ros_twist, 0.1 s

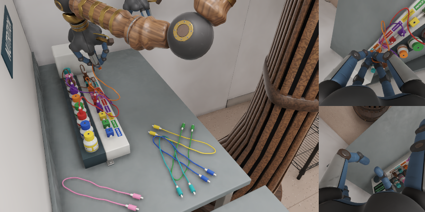R 595 -108 1087, -11 14 -98, 69 72 3, 26, tips 0 -22 162, 144 0 159, 0 23 163, -146 0 157. L 670 207 1084, -1 -34 -94, -55 79 -28, 0, tips 0 9 179, 12 -1 179, -1 -10 179, -9 0 178. Base. Camera 219 988 1562, 19 -75 -63, -97 -24 1

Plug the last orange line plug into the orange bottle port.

right_twist: {linear: {x: -0.099, y: -0.053, z: 0.063}, angular: {x: -0.33, y: -0.38, z: 0.57}}
right_gripper: {position: 0.026}
right_thumb: {thumb_x: 0.000, thumb_y: 0.000, thumb_z: 0.000}
right_index: {index_x: 0.000, index_y: 0.000, index_z: 0.000}
right_middle: {middle_x: 0.000, middle_y: 0.000, middle_z: 0.000}
right_ring: {ring_x: 0.000, ring_y: 0.000, ring_z: 0.000}
left_twist: {linear: {x: 0.115, y: 0.239, z: -0.032}, angular: {x: 0.84, y: -0.21, z: -1.06}}
left_gripper: {position: 0.000}
left_thumb: {thumb_x: 0.000, thumb_y: 0.000, thumb_z: 0.000}
left_index: {index_x: -0.010, index_y: 0.005, index_z: -0.005}
left_middle: {middle_x: 0.000, middle_y: 0.000, middle_z: 0.000}
left_ring: {ring_x: 0.000, ring_y: 0.000, ring_z: 0.000}
cmd_vel: {linear: {x: 0.000, y: 0.000}, angular: {z: 0.00}}
